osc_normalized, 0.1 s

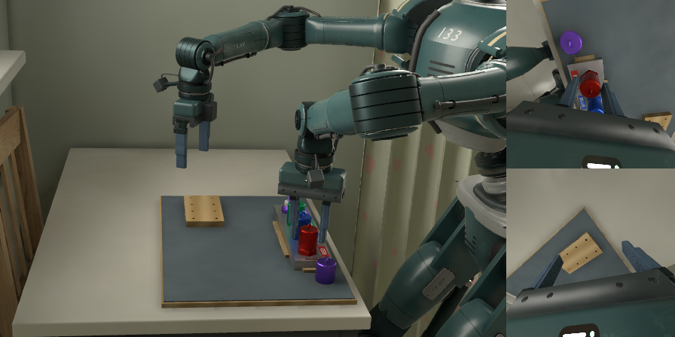R 538 -196 118, 0 0 -100, -43 -90 0, 110. L 347 94 69, 0 0 -100, 92 -39 0, 41. Base. Camera 625 1305 622, -13 -93 -33, -99 12 5

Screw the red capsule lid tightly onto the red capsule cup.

[0.000, 0.000, 0.000, 0.000, 0.000, 0.000, -1.00, -0.001, 0.002, 0.002, 0.001, 0.003, 0.327, 0.26, 0.000, 0.000, 0.000]
